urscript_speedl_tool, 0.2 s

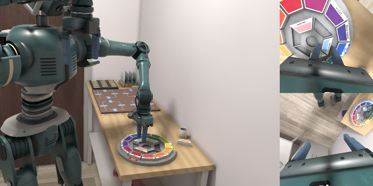R -167 180 847, 0 100 0, 55 0 84, 110. L 51 634 1230, -1 100 0, -53 0 85, 35. Base. Camera 683, 2 32 95, 100 -7 0

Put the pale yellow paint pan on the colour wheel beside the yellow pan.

speedl(in_tool([0.000, 0.000, 0.000, 0.00, 0.00, 0.00]), a=5) # right
rq_move(0) # right
speedl(in_tool([-0.016, 0.044, -0.066, 0.00, 0.00, -0.27]), a=5) # left
rq_move(175) # left
set_base([0.000, 0.000, 0.00])
